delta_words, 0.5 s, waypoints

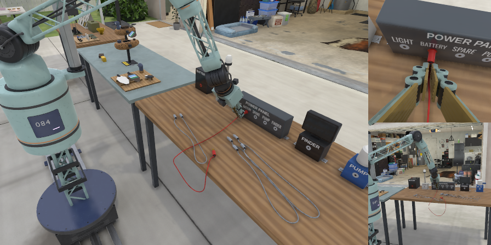R 306 687 1071, 47 81 35, 59 0 -81, 5. Base. Camera 742, 0 57 82, 100 0 0

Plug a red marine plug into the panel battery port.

R left 2 down 2 near 1 tipright 1 close 5 B500500500
